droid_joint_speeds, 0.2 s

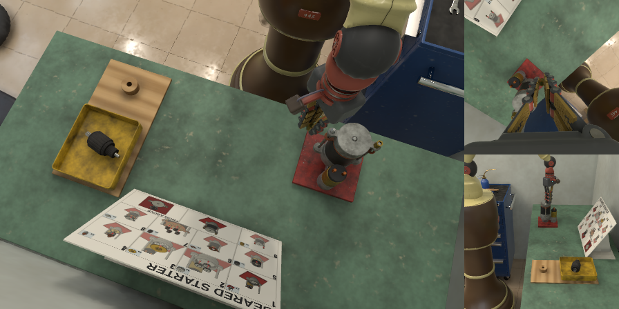R joints -5 15 36 92 -1 37 -124, 578 41 1082, 1 -1 -100, -77 -64 0, 11. Torso joints 409. Base. Camera 871 -75 1741, -27 -5 -96, -23 97 1

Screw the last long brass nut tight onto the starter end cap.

[-0.31, 0.00, 0.05, 0.06, 0.08, -0.09, -0.86, 1.00, 0.000, 0.000, 0.000, 0.00]
